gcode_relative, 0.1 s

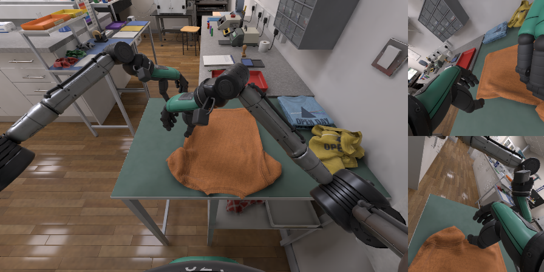R 432 74 1066, 7 15 -99, 40 90 17, 40, tips 15 20 124, 21 74 125, 4 74 126, -13 75 122, -28 77 109. L 600 97 1062, 9 -14 -99, -56 81 -17, 40, tips 15 -20 124, 21 -74 126, 4 -75 126, -12 -75 122, -28 -76 109. Base. Head 0 45. Camera 97 0 1401, 68 0 -73, 0 -100 0

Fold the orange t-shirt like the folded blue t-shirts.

T1 G91 G1 X-0.1 Y0.1 Z-10.3 A0.0 B0.0 C0.0 S39.9
T2 G91 G1 X-0.2 Y-0.1 Z-10.8 A0.0 B0.0 C0.0 S40.0
